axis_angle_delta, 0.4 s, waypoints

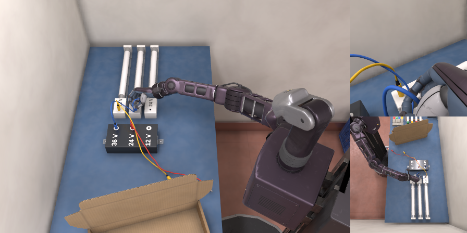R 686 -163 72, 23 78 -59, 97 -26 3, 0, tips 15 33 90, 16 40 90, 5 37 53, -9 36 47, -18 35 42. Base. Camera 74 487 1211, 31 -50 -81, -86 -51 -1

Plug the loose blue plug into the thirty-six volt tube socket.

position: -0.7 -0.4 0.2; gripper: 0.0; thumb: 0.1 1.1 -0.6; index: 0.2 -1.0 -0.7; middle: 0.0 -0.1 0.0; ring: 0.0 -0.1 0.0; little: 0.0 0.0 0.0
